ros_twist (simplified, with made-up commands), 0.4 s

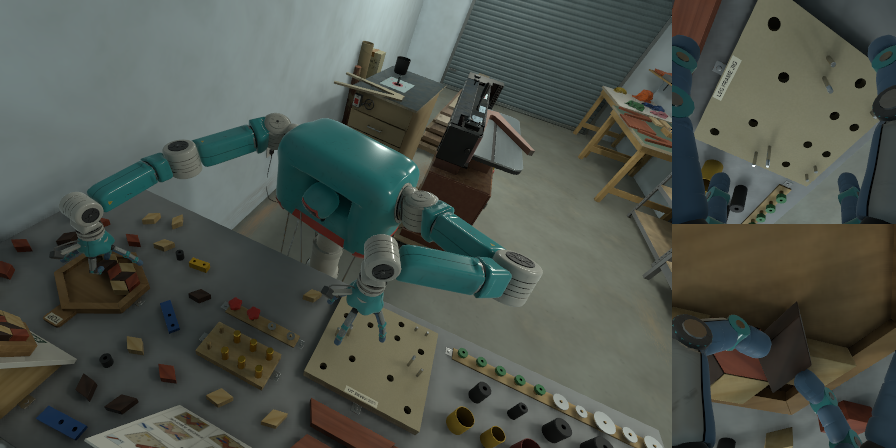R 624 -381 46, 0 -1 -100, -74 -68 0, 27, tips 0 -20 112, 99 0 106, 0 19 112, -95 0 109. L 389 308 238, 0 0 -100, 0 -100 0, 126, tips 0 73 123, 73 0 123, 0 -73 123, -73 0 123. Base. Camera 833 408 893, -68 -33 -66, -57 80 19

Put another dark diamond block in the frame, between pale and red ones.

right_twist: {linear: {x: -0.003, y: -0.001, z: -0.022}, angular: {x: 0.00, y: 0.00, z: 0.00}}
right_gripper: {position: 0.012}
right_thumb: {thumb_x: 0.000, thumb_y: 0.000, thumb_z: 0.000}
right_index: {index_x: 0.000, index_y: 0.000, index_z: 0.000}
right_middle: {middle_x: 0.000, middle_y: 0.000, middle_z: 0.000}
right_ring: {ring_x: 0.000, ring_y: 0.000, ring_z: 0.000}
left_twist: {linear: {x: 0.000, y: 0.000, z: 0.000}, angular: {x: 0.00, y: 0.00, z: 0.00}}
left_gripper: {position: 0.126}
left_thumb: {thumb_x: 0.000, thumb_y: 0.000, thumb_z: 0.000}
left_index: {index_x: 0.000, index_y: 0.000, index_z: 0.000}
left_middle: {middle_x: 0.000, middle_y: 0.000, middle_z: 0.000}
left_ring: {ring_x: 0.000, ring_y: 0.000, ring_z: 0.000}
cmd_vel: {linear: {x: 0.000, y: 0.000}, angular: {z: 0.000}}
